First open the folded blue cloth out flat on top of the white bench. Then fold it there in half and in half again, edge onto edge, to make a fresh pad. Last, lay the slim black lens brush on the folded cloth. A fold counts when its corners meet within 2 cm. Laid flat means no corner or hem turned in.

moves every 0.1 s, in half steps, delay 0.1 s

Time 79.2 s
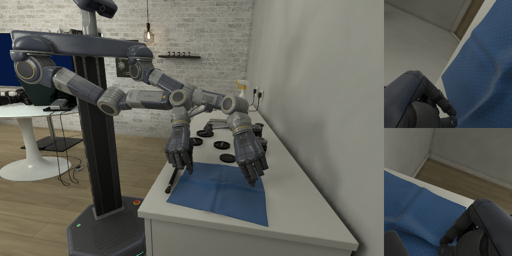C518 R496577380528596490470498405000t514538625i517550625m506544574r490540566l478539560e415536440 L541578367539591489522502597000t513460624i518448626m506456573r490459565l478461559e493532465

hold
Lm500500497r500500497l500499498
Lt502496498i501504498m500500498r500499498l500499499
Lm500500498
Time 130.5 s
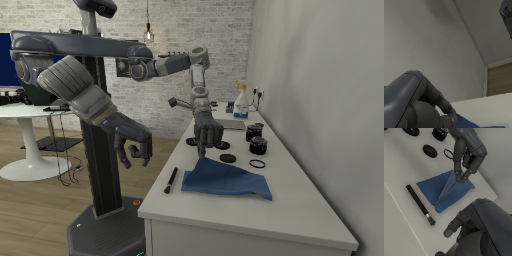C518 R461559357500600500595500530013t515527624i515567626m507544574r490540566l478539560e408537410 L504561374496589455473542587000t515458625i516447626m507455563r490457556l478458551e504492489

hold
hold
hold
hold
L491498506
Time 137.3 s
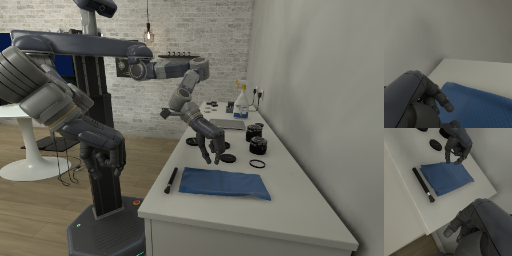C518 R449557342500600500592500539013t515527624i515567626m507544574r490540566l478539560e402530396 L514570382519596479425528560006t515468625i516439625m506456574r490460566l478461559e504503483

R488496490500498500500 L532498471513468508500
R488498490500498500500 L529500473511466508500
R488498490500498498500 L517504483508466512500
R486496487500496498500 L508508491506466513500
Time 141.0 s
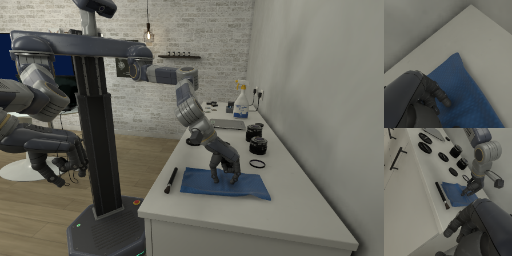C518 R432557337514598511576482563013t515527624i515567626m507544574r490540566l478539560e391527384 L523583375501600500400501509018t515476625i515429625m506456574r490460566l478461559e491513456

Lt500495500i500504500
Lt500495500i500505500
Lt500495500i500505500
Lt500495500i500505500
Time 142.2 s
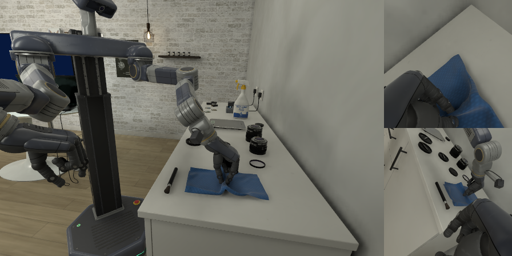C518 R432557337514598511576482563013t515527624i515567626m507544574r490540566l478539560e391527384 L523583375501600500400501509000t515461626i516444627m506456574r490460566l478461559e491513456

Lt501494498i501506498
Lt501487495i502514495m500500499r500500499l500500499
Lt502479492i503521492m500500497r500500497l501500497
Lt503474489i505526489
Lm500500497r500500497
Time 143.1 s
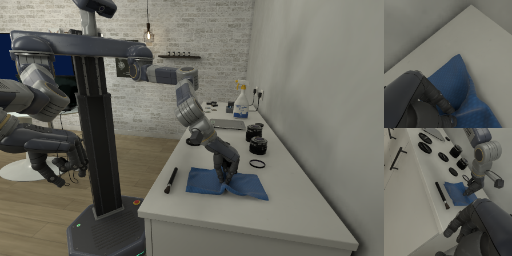C518 R432557337514598511576482563013t515527624i515567626m507544574r490540566l478539560e391527384 L523583375501600500400501509000t513459625i516445626m506456569r490460561l479460555e491513455

Lm500500497l500500498
Lm500500497r500499498l500499498
Lm500500497r500499498l500499498
Lm500499498
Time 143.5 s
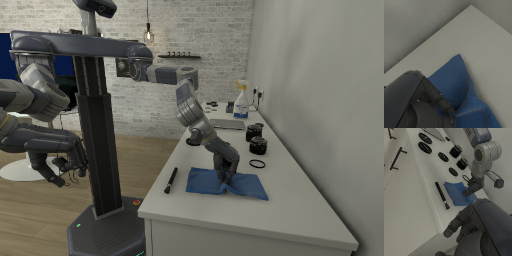C518 R432557337514598511576482563013t515527624i515567626m507544574r490540566l478539560e391527384 L523583375501600500400501509000t513459625i516445626m506456565r490460558l479460553e491513455

Lm500499498r499499499l500499499
Ll500499499
Lr500498499
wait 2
L500482502
L502464502r499499500
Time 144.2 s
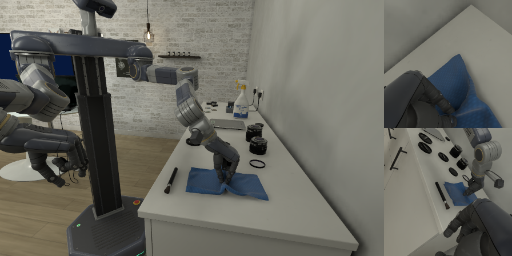C518 R432557337514598511576482563013t515527624i515567626m507544574r490540566l478539560e391527384 L523583375501600500400501509000t513459625i516445626m506455563r490457556l478458551e491513456

L502458502e500478498
L502462502e499476496
L502476502e497488493
Le497500495
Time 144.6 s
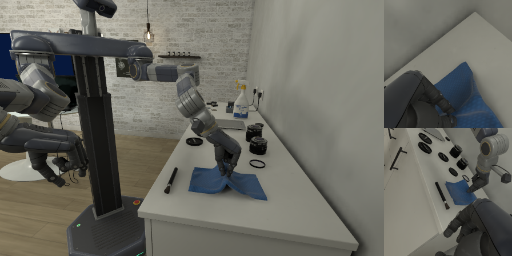C518 R433557337514598511576482563013t515527624i515567626m507544574r490540566l478539560e391526384 L523575375501600500400501509000t513459625i516445626m506455563r490457556l478458551e491508456

hold
hold
hold
hold
L500476502
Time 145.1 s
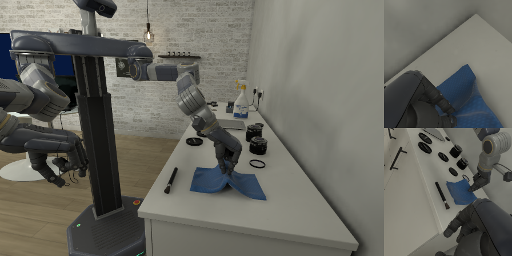C518 R433557337514598511576482563013t515527624i515567626m507544574r490540566l478539560e391526384 L523574375501600500400501509000t513459625i516445626m506455563r490457556l478458551e492508456

L502454502
L504438503
L506432503
L514432501
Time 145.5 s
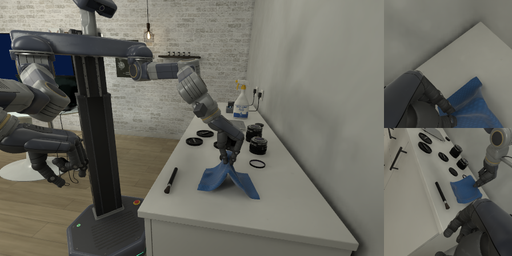C518 R433557337514598511576482563013t515527624i515567626m507544574r490540566l478539560e391526384 L524564375501600500400501509000t513459625i516445626m506455563r490457556l478458551e492504457

L527442499
L541456498
L549468497
L547476499500500500500
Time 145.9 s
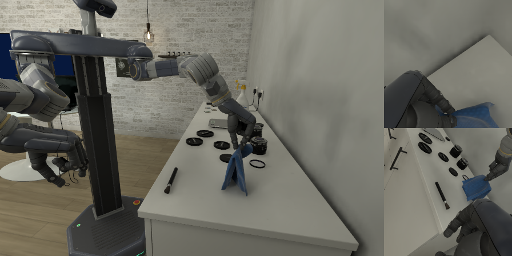C518 R432557337514598511576482563013t515527624i515567626m507544574r490540566l478539560e391526384 L532553375501600500400501509000t513459625i516445626m506455563r490457556l478458551e491500456

L536484501
L518490501
L504496503
L498498502
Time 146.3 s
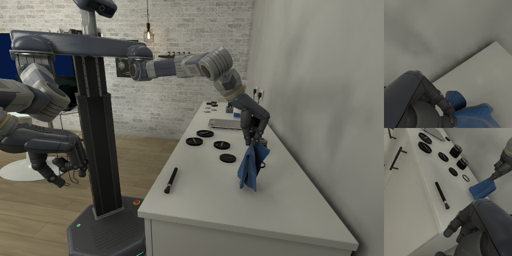C518 R433557337514598511576482563013t515527624i515567626m507544574r490540566l478539560e391526384 L539550374501600500400501509000t513459625i516445626m506455563r490457556l478458551e489500454

hold
hold
hold
hold
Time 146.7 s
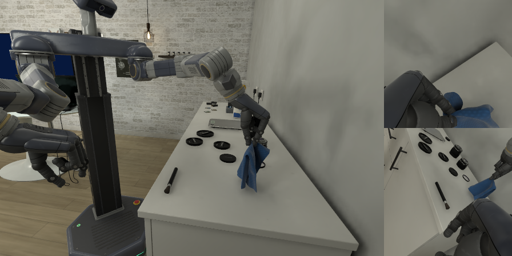C518 R433557337514598511576482563013t515527624i515567626m507544574r490540566l478539560e391526384 L539550374501600500400501509000t513459625i516445626m506455563r490457556l478458551e489500453

hold
hold
L495500503
hold
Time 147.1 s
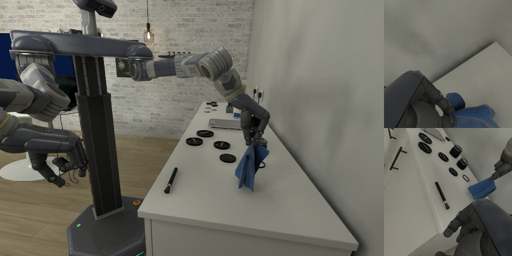C518 R433557337514598511576482563013t515527624i515567626m507544574r490540566l478539560e391526384 L539550374501600500400501509000t513459625i516445626m506455563r490457556l478458551e489500453

L497498504
hold
hold
hold
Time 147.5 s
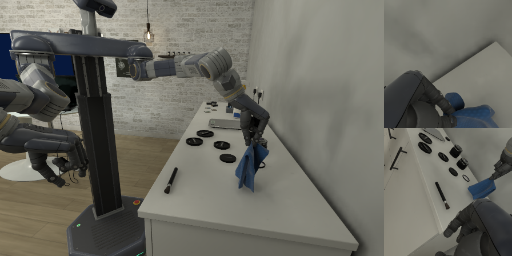C518 R433557337514598511576482563013t515527624i515567626m507544574r490540566l478539560e391526384 L539550374501600500400501509000t513459625i516445626m506455563r490457556l478458551e489500453

hold
hold
hold
hold
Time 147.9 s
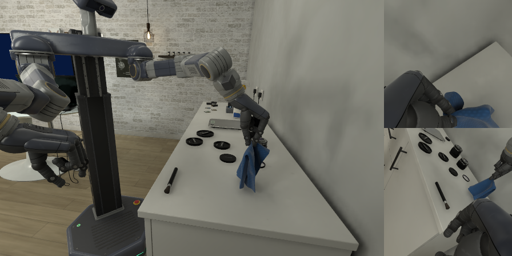C518 R433557337514598511576482563013t515527624i515567626m507544574r490540566l478539560e391526384 L539550374501600500400501509000t513459625i516445626m506455563r490457556l478458551e489500453

hold
hold
hold
hold
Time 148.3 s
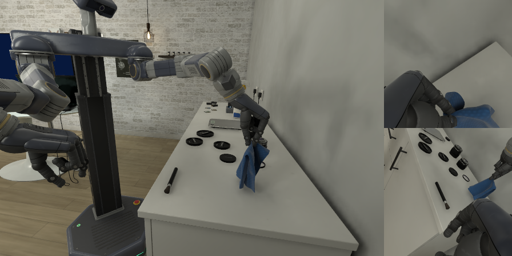C518 R433557337514598511576482563013t515527624i515567626m507544574r490540566l478539560e391526384 L539550374501600500400501509000t513459625i516445626m506455563r490457556l478458551e489500453

hold
hold
hold
L481510517499500496500e515494519
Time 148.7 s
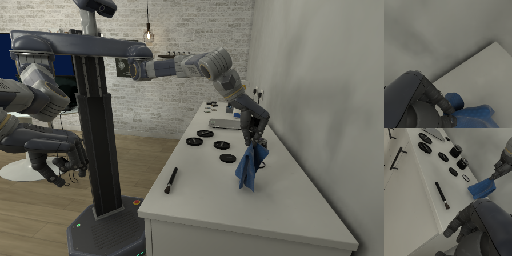C518 R433557337514598511576482563013t515527624i515567626m507544574r490540566l478539560e391526384 L539550374501600500400501509000t513459625i516445626m506455563r490457556l478458551e489500453

L464522532495500493500e534492545
L453526542492500486500e538494560
L447522545489500482500e532494557
L436524547486500479500e525494550
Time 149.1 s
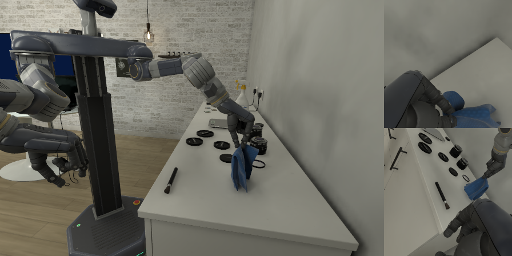C518 R433557337514598511576482563013t515527624i515567626m507544574r490540566l478539560e391527384 L531555380509599495401510509000t513459625i516445626m506455563r490457556l478458551e495498463

L423528551484502475500e519498540
L417536552485506471500e512504525
L418546546485510469500e504516503
L426552539487512469500e498528487
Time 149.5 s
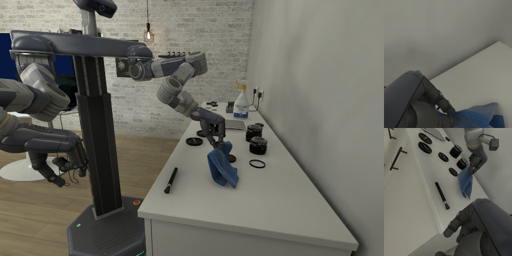C518 R433557337514598511576482563013t515527624i515567626m507544574r490540566l478539560e391526384 L516562391530594483406531509000t513459625i516445626m506455563r490457556l478458551e500497473

L435556533489514470500e493538474
L444558526491516470500e486546465
L454554520493516470500
Re496498497 L465546514495514473500e486560475
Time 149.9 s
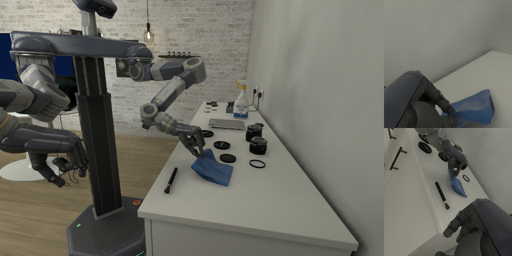C518 R433557337514598511576482563013t515527624i515567626m507544574r490540566l478539560e391527384 L503574397548583471417554516000t513459625i516445626m506455563r490457556l478458551e499504468

R500496502500500500500 L476536510496512477500e492562490
L484526507497508483500e494546497
Le496524499
R497500504
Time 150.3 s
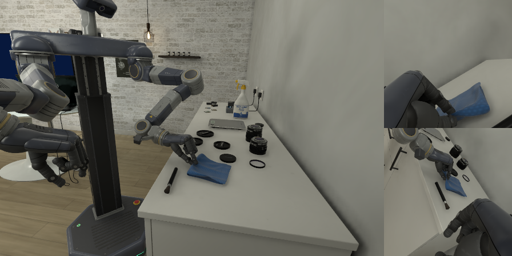C518 R433556337514598511576482563013t515527624i515567626m507544574r490540566l478539560e391526383 L498581399558574465428566521000t513459625i516446626m506455563r490457556l478458551e496516465

L500498500500500500500
hold
L500498502
hold
L502494502502498500500
L509474498507492503500
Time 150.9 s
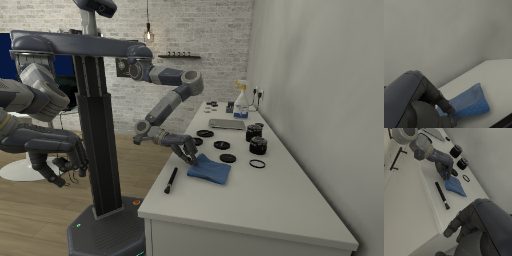C518 R433557337514598511576482563013t515527624i515567626m507544574r490540566l478539560e391526384 L499581399558574465428566521000t513459625i516446626m506455563r490457556l478458551e496517465

L516450493513486508500
L522432490518482512500e506452503
Re498496498 L529424487522480514500e502444500
L538426481517480517500e503448507
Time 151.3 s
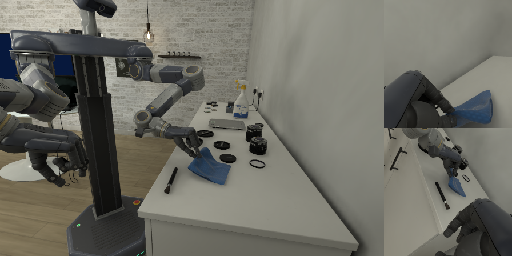C518 R433557337514598511576482563013t515527624i515567626m507544574r490540566l478539560e391526384 L502571397556580477423560520000t513459625i516446626m506455563r490457556l478458551e497510466

Re499496496 L549432479511482518500e502460509
L561438477507484520500e502470509
L566446476503484519500e501474506
L566462476501486516500
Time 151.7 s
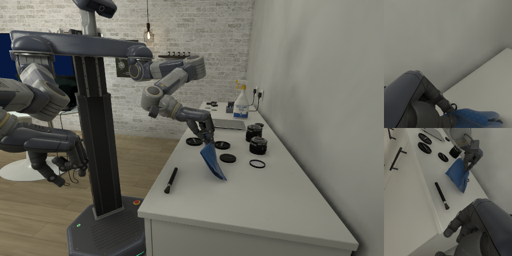C518 R433556337514598511576482563013t515527624i515567626m507544574r490540566l478539560e391526384 L513557393546589493412546513000t513459625i516446626m506455563r490457556l478458551e498500468

L564470475499488514500
L562484475500492512500
L559492477500494508500
L559496477500492508500e486508475
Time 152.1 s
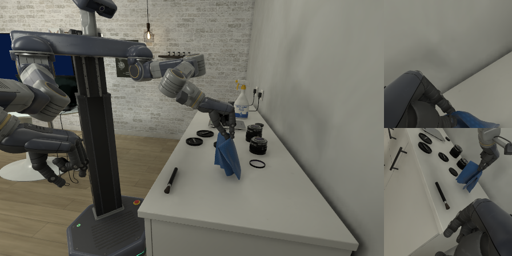C518 R433557337514598511576482563013t515527624i515567626m507544574r490540566l478539560e391526384 L527551387535594498407535505000t513459625i516446626m506455563r490457556l478458551e498499467

L557498478499492508500e484508468
L548498481499494506500e483512470
L537498487499496506500e485508473
L520498493e490508486
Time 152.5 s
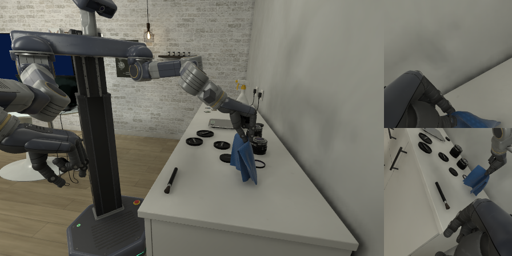C518 R433557337514598511576482563013t515527624i515567626m507544574r490540566l478539560e391526384 L540551382529596500404529500000t513459625i516446626m506455563r490457556l478458551e495501461

Le495504493
hold
hold
hold
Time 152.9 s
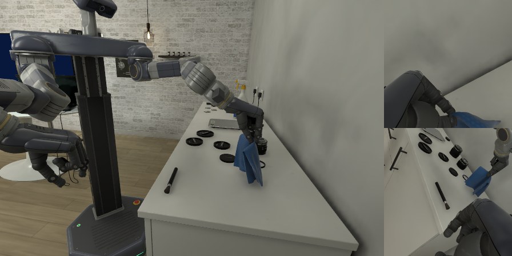C518 R433557337514598511576482563013t515527624i515567626m507544574r490540566l478539560e391526384 L542551381527596500404527499000t513459625i516446626m506455563r490457556l478458551e494501460

hold
hold
hold
hold
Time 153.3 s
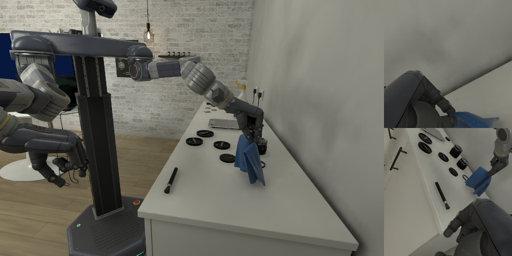C518 R433557337514598511576482563013t515527624i515567626m507544574r490540566l478539560e391526384 L542551381528596500404528499000t513459625i516446626m506455563r490457556l478458551e494501460

hold
hold
hold
hold
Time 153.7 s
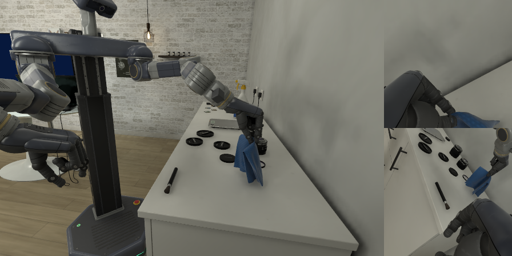C518 R433557337514598511576482563013t515527624i515567626m507544574r490540566l478539560e391526384 L542551381528596500404528499000t513459625i516446626m506455563r490457556l478458551e494501460

hold
hold
hold
L491494504
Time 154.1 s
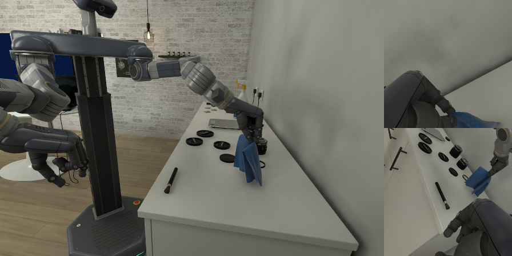C518 R433557337514598511576482563013t515527624i515567626m507544574r490540566l478539560e391526384 L542551381528596500404528499000t513459625i516446626m506455563r490457556l478458551e494501460

L481490505
L464490506
L450492509500502500500
L431494509
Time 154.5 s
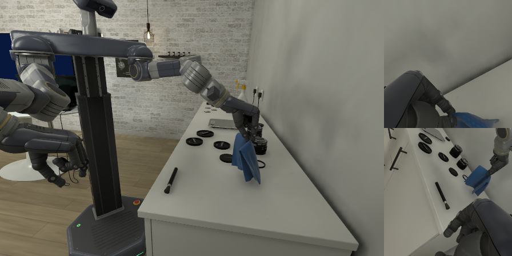C518 R433557337514598511576482563013t515527624i515567626m507544574r490540566l478539560e391526384 L538549381528596500404528499000t513459625i516446626m506455563r490457556l478458551e494500461

L415496510
L402498512502502500500e495492495
L397500515e490492486
L400500514500502500500e489496484
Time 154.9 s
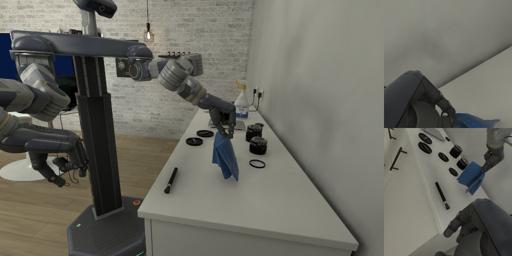C518 R433557337514598511576482563013t515527624i515567626m507544574r490540566l478539560e391526384 L521549384528596499404528501000t513459625i516446626m506455563r490457556l478458551e495498462

L408500511500502502500
L425502510
L441504509
L460506507
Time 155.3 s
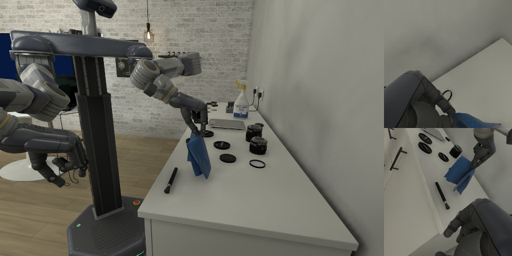C518 R432557337514598511576482563013t515527624i515567626m507544574r490540566l478539560e391526384 L501549386528596499404528502000t513459625i516446626m506455563r490457556l478458551e492498459

L477506504500502500500
L489504502
hold
hold
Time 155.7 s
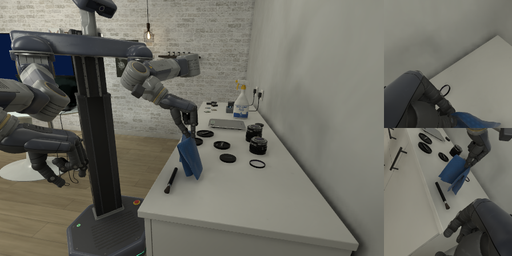C518 R433557337514598511576482563013t515527624i515567626m507544574r490540566l478539560e391526384 L495550387528596499404528503000t513459625i516446626m506455563r490457556l478458551e491499457

hold
hold
hold
hold
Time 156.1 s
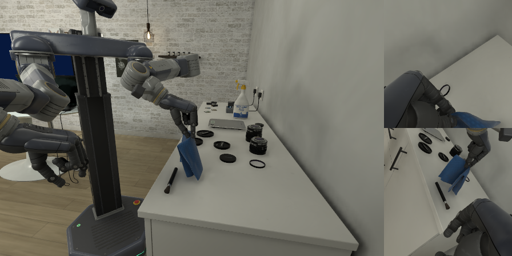C518 R433557337514598511576482563013t515527624i515567626m507544574r490540566l478539560e391526384 L495550387528596499404528503000t513459625i516446626m506455563r490457556l478458551e491499457

hold
hold
L500498502
hold
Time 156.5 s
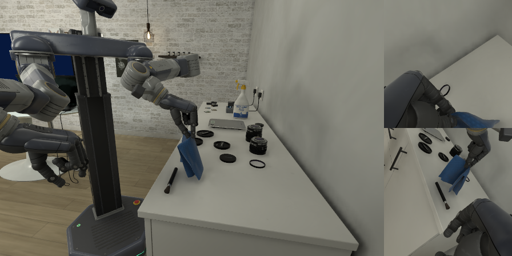C518 R433557337514598511576482563013t515527624i515567626m507544574r490540566l478539560e391526384 L495550387528596499404528503000t513459625i516446626m506455563r490457556l478458551e491499457

hold
L522508502501500504500
L547516501500500508500e513508517
L567524498499502514500e518508524
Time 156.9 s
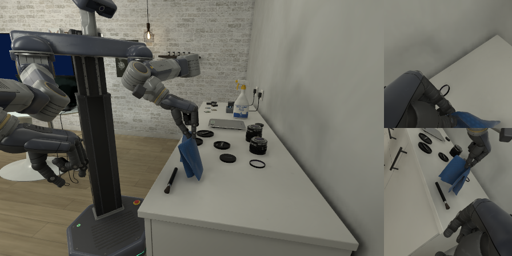C518 R432557337514598511576482563013t515527624i515567626m507544574r490540566l478539560e391526384 L497551387526596499404526503000t513459625i516446626m506455563r490457556l478458551e492500458

L582530497500504520500
L590534497500504522500
L592540497500504522500
L590542497500506522500
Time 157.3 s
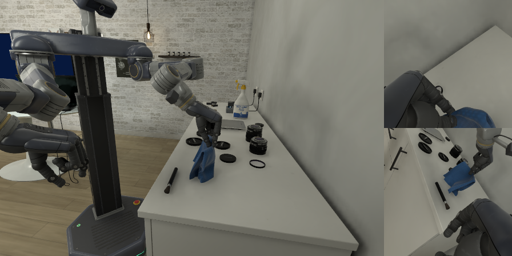C518 R433557337514598511576482563013t515527624i515567626m507544574r490540566l478539560e391526384 L514558386512599500401512505000t513459625i516446626m506455563r490457556l478458551e497503464

L584544495500506522500e502526498
L574546498500504520500
L560548497500504520500
L543546498501504518500
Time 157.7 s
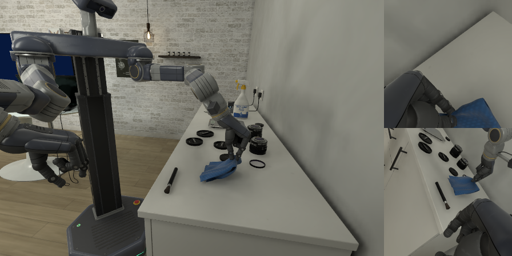C518 R433557337514598511576482562013t515527624i515567626m507544574r490540566l478539560e391527384 L533569384495600501400495508000t513459625i516445626m506455563r490457556l478458551e497509465

L529544499502502513500
L516536501500500508500
L508526501
L502512502500500502500
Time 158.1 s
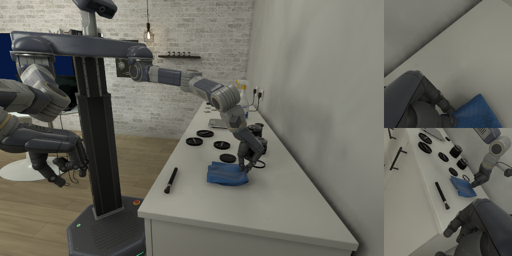C518 R433557337514598511576482563013t515527624i515567626m507544574r490540566l478539560e391527384 L540578384483599502402483510000t513459625i516445626m506455563r490457556l478458551e494515460

L500502502
hold
hold
hold
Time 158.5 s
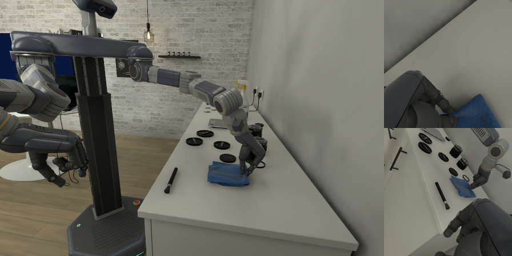C518 R433557337514598511576482563013t515527624i515567626m507544574r490540566l478539560e391527384 L541580384482598502402482510000t513459625i516445626m506455563r490457556l478458551e493516459

hold
hold
L495496503
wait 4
L487476502498498487500
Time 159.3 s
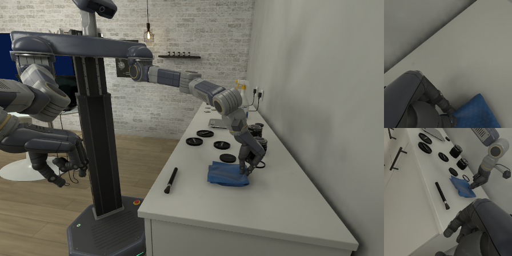C518 R433557337514598511576482563013t515527624i515567626m507544574r490540566l478539560e391527384 L541580384483598502402482510000t513459625i516445626m506455563r490457556l478458551e493516460

L477452504499498475500
L470438507498498469500e518464526
L464434506496498465500e511456516
L457436504498498465500
